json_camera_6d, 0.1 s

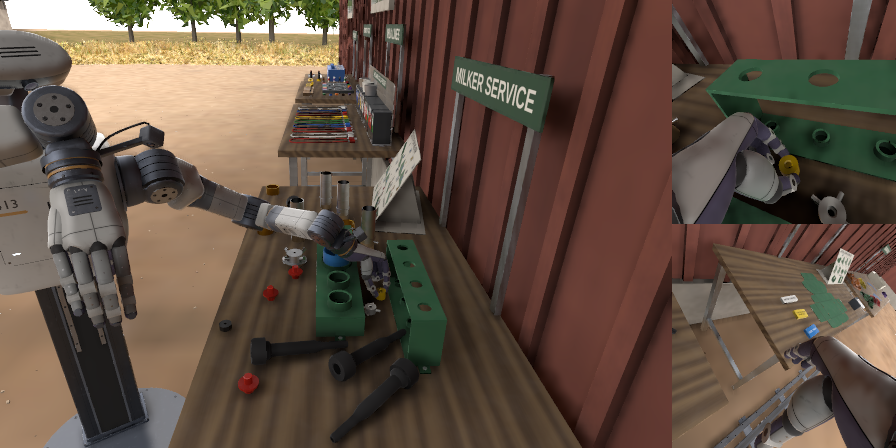R -283 82 543, -1 90 43, 53 37 -76, 96, tips 15 -12 123, 21 106 124, 4 106 125, -13 107 122, -28 104 102. L 115 170 1085, 26 96 9, -77 26 -58, 10, tips 15 -29 125, 15 -65 126, 7 -43 74, -10 -40 66, -22 -39 60. Base. Camera 641, 1 -90 -43
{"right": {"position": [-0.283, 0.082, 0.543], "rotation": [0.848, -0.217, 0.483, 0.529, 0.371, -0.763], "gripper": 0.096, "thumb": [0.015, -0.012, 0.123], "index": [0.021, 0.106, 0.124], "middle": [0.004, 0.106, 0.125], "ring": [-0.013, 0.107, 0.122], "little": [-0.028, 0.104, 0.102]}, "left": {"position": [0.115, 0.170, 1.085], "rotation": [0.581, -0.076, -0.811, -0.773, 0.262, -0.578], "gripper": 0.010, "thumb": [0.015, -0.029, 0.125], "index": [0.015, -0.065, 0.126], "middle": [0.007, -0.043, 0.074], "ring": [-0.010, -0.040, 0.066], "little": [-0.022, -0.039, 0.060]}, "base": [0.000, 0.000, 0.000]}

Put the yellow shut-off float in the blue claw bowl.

{"right": {"position": [-0.283, 0.082, 0.543], "rotation": [0.848, -0.217, 0.483, 0.529, 0.371, -0.763], "gripper": 0.096, "thumb": [0.015, -0.012, 0.123], "index": [0.021, 0.106, 0.124], "middle": [0.004, 0.106, 0.125], "ring": [-0.013, 0.107, 0.122], "little": [-0.028, 0.104, 0.102]}, "left": {"position": [0.114, 0.170, 1.085], "rotation": [0.581, -0.075, -0.811, -0.773, 0.262, -0.578], "gripper": 0.000, "thumb": [0.015, -0.036, 0.122], "index": [0.016, -0.058, 0.124], "middle": [0.007, -0.043, 0.072], "ring": [-0.010, -0.040, 0.064], "little": [-0.021, -0.039, 0.058]}, "base": [0.000, 0.000, 0.000]}
